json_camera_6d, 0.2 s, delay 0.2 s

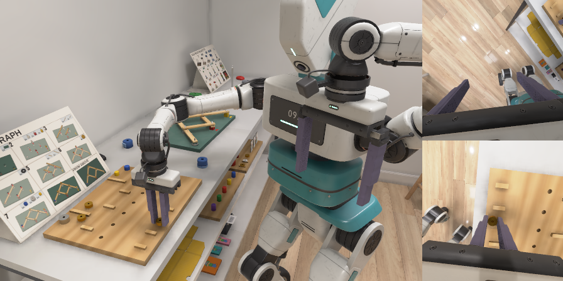R -150 232 949, 1 90 43, -93 -15 34, 25. L 225 75 614, 2 90 43, -57 -34 75, 128. Base. Camera 1442, -2 -90 -43
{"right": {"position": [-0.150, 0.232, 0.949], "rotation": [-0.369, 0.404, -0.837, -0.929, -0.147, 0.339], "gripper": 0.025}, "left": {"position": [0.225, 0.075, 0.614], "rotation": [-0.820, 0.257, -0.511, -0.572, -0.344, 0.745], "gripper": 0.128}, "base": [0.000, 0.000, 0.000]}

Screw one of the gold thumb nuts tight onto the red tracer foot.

{"right": {"position": [-0.150, 0.208, 0.938], "rotation": [-0.369, 0.405, -0.837, -0.929, -0.147, 0.339], "gripper": 0.000}, "left": {"position": [0.225, 0.075, 0.614], "rotation": [-0.820, 0.256, -0.511, -0.572, -0.344, 0.745], "gripper": 0.128}, "base": [0.000, 0.000, 0.000]}
